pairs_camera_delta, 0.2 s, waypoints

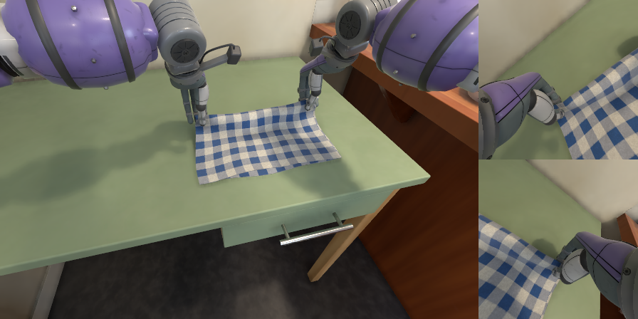R 176 -139 554, 3 78 62, -23 -60 77, 0, tips 16 44 122, 20 59 125, 4 57 125, -12 53 122. L -88 -95 511, 3 78 62, 19 60 -77, 2, tips 16 -42 123, 21 -58 125, 4 -58 125, -12 -54 122. Base. Head 6 46. Camera 1147, 0 -70 -72

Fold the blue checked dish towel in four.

R: position x=-5 y=-8 z=+35 rotation rx=+1.6 ry=-0.1 rz=+0.5 thumb thumb_x=+2 thumb_y=+17 thumb_z=-8 index index_x=+0 index_y=-15 index_z=-6 middle middle_x=+0 middle_y=-7 middle_z=-3 ring ring_x=+0 ring_y=+0 ring_z=+0 | L: position x=-5 y=-8 z=+35 rotation rx=+1.1 ry=-1.0 rz=+0.3 grip=-2 thumb thumb_x=+2 thumb_y=-19 thumb_z=-8 index index_x=-1 index_y=+14 index_z=-5 middle middle_x=+0 middle_y=+6 middle_z=-2 ring ring_x=+0 ring_y=-1 ring_z=+0 | base forward=+0 left=+0 turn_left=+0.0 | head pan=-0.2 tilt=+0.0
